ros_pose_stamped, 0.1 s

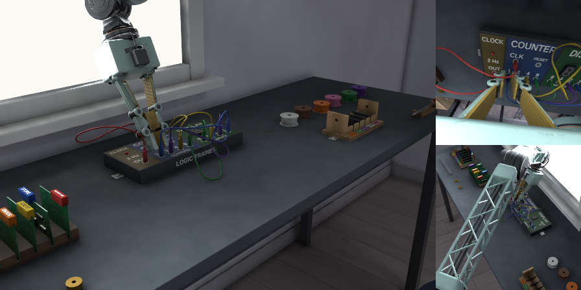R 693 -666 72, 2 47 -88, -100 0 -2, 18. Camera 1311 154 466, -66 -65 -37, -70 71 -1
pose: {position: {x: 0.6932, y: -0.6657, z: 0.0715}, orientation: {x: -0.688, y: 0.685, z: 0.162, w: 0.177}}
gripper: {position: 0.0178}

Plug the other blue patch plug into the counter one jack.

pose: {position: {x: 0.6930, y: -0.6657, z: 0.0787}, orientation: {x: -0.687, y: 0.686, z: 0.161, w: 0.178}}
gripper: {position: 0.0245}
